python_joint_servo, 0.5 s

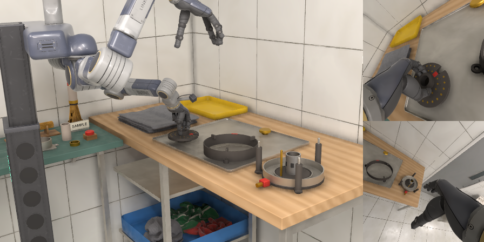R joints 86 104 -33 84 97 -110 9, 369 -429 490, 0 0 -100, 100 0 0, 96, tips 15 -12 123, 21 106 124, 4 106 125, -13 107 122, -28 104 102. L joints 22 56 -82 84 19 -101 99, 535 125 47, -1 0 -100, -71 -71 0, 41, tips 16 -19 124, 24 -76 125, 5 -75 125, -10 -41 58, -21 -40 53. Torso joints 597. Base. Camera -165 -1636 647, 35 89 -28, 92 -38 -4
right.servo_j([1.496, 1.807, -0.577, 1.475, 1.689, -1.922, 0.151])
right.gripper.move(0.096)
right.move_thumb(0.015, -0.012, 0.123)
right.move_index(0.021, 0.106, 0.124)
right.move_middle(0.004, 0.106, 0.125)
right.move_ring(-0.013, 0.107, 0.122)
right.move_little(-0.028, 0.104, 0.102)
left.servo_j([0.382, 0.981, -1.437, 1.470, 0.336, -1.762, 1.736])
left.gripper.move(0.041)
left.move_thumb(0.016, -0.019, 0.124)
left.move_index(0.024, -0.076, 0.125)
left.move_middle(0.005, -0.075, 0.125)
left.move_ring(-0.010, -0.041, 0.058)
left.move_little(-0.021, -0.040, 0.053)
torso.move(0.597)
base.move(0.000, 0.000, 0.000)

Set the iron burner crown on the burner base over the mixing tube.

right.servo_j([1.499, 1.806, -0.575, 1.476, 1.691, -1.923, 0.151])
left.servo_j([0.350, 1.147, -1.281, 1.574, 0.458, -1.971, 1.662])
left.gripper.move(0.026)
left.move_thumb(0.019, -0.058, 0.110)
left.move_index(0.022, -0.054, 0.120)
left.move_middle(0.006, -0.054, 0.117)
left.move_ring(-0.010, -0.041, 0.057)
left.move_little(-0.021, -0.040, 0.052)
